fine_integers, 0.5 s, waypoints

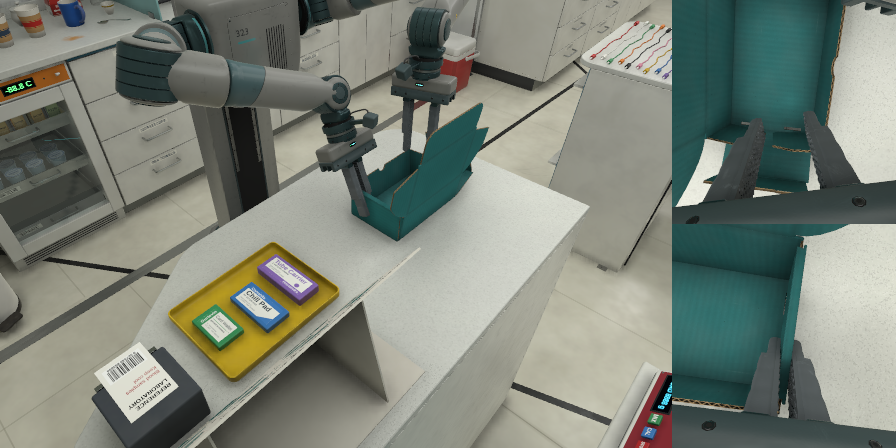R 643 -106 39, 43 2 -90, 8 -100 1, 9. L 631 65 117, 8 -8 -99, -95 -31 -6, 43. Base. Camera 1212 -675 718, -57 48 -67, 66 75 -2
64325,-10636,3860,-30580,-1300,-6907,863,63145,6539,11743,25245,-18376,1793,4272,0,0,0

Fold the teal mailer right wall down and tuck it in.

64352,-10614,3665,-30755,-1364,-6925,443,67032,-2794,12607,27327,-6811,1818,0,1,3,1
